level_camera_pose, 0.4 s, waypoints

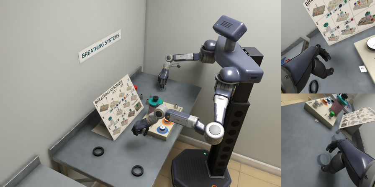R 237 1055 1709, 0 100 -1, -45 -1 -89, 54, tips 15 12 125, 24 81 125, 6 81 125, -10 41 66, -22 39 60. L 31 1000 1037, 0 100 0, 98 0 -20, 31, tips 15 -24 124, 24 -70 125, 7 -70 125, -10 -40 66, -22 -39 60. Base. Camera 1928, 2 56 83, 100 -3 0
R559764677500600499455499411054t500500500i500500500m500500500r500500500l500500500 L508750509500600500598500480031t500500500i500500500m500500500r500500500l500500500 B500500500

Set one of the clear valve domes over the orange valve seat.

R559768677500600499455499410039t500508500i500491500m500491500
